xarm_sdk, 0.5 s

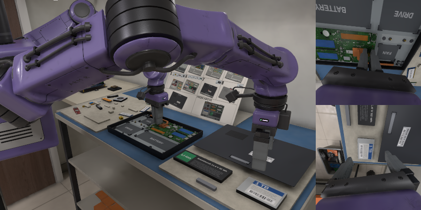R 555 -407 116, 0 0 -100, 87 50 0, 94. L 528 80 33, 1 0 -100, -17 98 0, 10. Base. Camera 94 -742 445, 44 83 -35, 87 -48 -4
right.set_servo_cartesian([555.4, -406.8, 116.4, -179.8, 0.2, 120.0])
right.set_gripper_position(850)
left.set_servo_cartesian([527.6, 80.2, 33.2, -179.8, 0.3, -169.9])
left.set_gripper_position(95)
base.move(0.0, 0.0, 0.0)

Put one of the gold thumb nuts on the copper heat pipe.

right.set_servo_cartesian([555.5, -406.8, 116.3, -179.8, 0.2, 120.0])
left.set_servo_cartesian([528.5, 82.5, 32.2, -179.8, 0.4, -219.9])
left.set_gripper_position(0)
base.move(-0.1, 0.1, 0.0)
